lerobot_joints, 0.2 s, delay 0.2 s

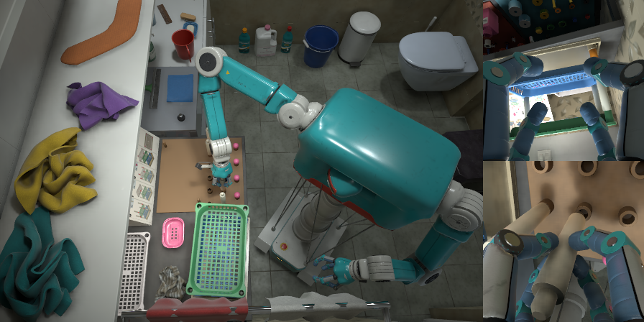R joints 37 104 -80 135 -119 35 61, 269 -411 124, 21 16 -96, -97 13 -19, 18, tips 0 -15 121, 15 0 122, 0 16 121, -15 0 122. L joints 14 18 -28 135 -147 93 120, 354 79 196, 37 -53 -76, 46 82 -34, 50, tips 0 32 123, 32 0 123, 0 -32 123, -32 0 123. Torso joints 597. Base. Camera 601 -95 1316, -35 -24 -91, -59 81 1
{"right_j1.pos": 36.8, "right_j2.pos": 103.7, "right_j3.pos": -79.8, "right_j4.pos": 134.8, "right_j5.pos": -119.2, "right_j6.pos": 34.7, "right_j7.pos": 61.0, "right_grip.pos": 14, "right_thumb_x.pos": 0.0, "right_thumb_y.pos": -15.0, "right_thumb_z.pos": 121.4, "right_index_x.pos": 15.3, "right_index_y.pos": 0.0, "right_index_z.pos": 121.6, "right_middle_x.pos": 0.0, "right_middle_y.pos": 15.9, "right_middle_z.pos": 121.5, "right_ring_x.pos": -15.4, "right_ring_y.pos": 0.0, "right_ring_z.pos": 121.7, "left_j1.pos": 13.8, "left_j2.pos": 18.1, "left_j3.pos": -28.1, "left_j4.pos": 134.9, "left_j5.pos": -146.9, "left_j6.pos": 93.4, "left_j7.pos": 120.3, "left_grip.pos": 40, "left_thumb_x.pos": 0.0, "left_thumb_y.pos": 31.9, "left_thumb_z.pos": 123.3, "left_index_x.pos": 31.9, "left_index_y.pos": 0.0, "left_index_z.pos": 123.4, "left_middle_x.pos": 0.0, "left_middle_y.pos": -31.6, "left_middle_z.pos": 123.0, "left_ring_x.pos": -32.0, "left_ring_y.pos": 0.0, "left_ring_z.pos": 123.2, "t1.pos": 596.9, "forward.pos": 0.0, "left.pos": 0.0, "turn_left.pos": 0.0}

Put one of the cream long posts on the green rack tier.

{"right_j1.pos": 45.0, "right_j2.pos": 116.8, "right_j3.pos": -72.5, "right_j4.pos": 138.4, "right_j5.pos": -90.8, "right_j6.pos": 40.8, "right_j7.pos": 42.3, "right_grip.pos": 2, "right_thumb_x.pos": 0.0, "right_thumb_y.pos": -7.7, "right_thumb_z.pos": 117.7, "right_index_x.pos": 1.7, "right_index_y.pos": 0.0, "right_index_z.pos": 114.7, "right_middle_x.pos": 0.0, "right_middle_y.pos": 3.3, "right_middle_z.pos": 115.6, "right_ring_x.pos": -2.1, "right_ring_y.pos": 0.0, "right_ring_z.pos": 114.9, "left_j1.pos": 13.8, "left_j2.pos": 18.1, "left_j3.pos": -28.1, "left_j4.pos": 134.9, "left_j5.pos": -146.9, "left_j6.pos": 93.4, "left_j7.pos": 120.3, "left_grip.pos": 40, "left_thumb_x.pos": 0.0, "left_thumb_y.pos": 31.7, "left_thumb_z.pos": 123.2, "left_index_x.pos": 32.1, "left_index_y.pos": 0.0, "left_index_z.pos": 123.5, "left_middle_x.pos": 0.0, "left_middle_y.pos": -32.4, "left_middle_z.pos": 122.9, "left_ring_x.pos": -31.5, "left_ring_y.pos": 0.0, "left_ring_z.pos": 123.2, "t1.pos": 596.9, "forward.pos": 0.1, "left.pos": -0.1, "turn_left.pos": 0.0}
